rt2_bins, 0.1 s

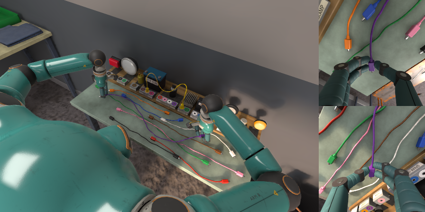R 464 -222 50, 8 -6 -100, 71 71 1, 7, tips 0 -13 144, 12 11 145, -12 12 146. L 426 334 43, -5 6 -100, -77 -64 0, 8, tips 0 13 144, 12 -12 145, -12 -13 146. Base. Camera 12 -221 729, 57 29 -77, 50 -86 5

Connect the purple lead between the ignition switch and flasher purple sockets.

0 129 128 143 129 123 116 255 128 128 128 128 128 128 128 128 128 128 124 141 125 124 129 255 128 128 128 128 128 128 128 128 128 128 128 128
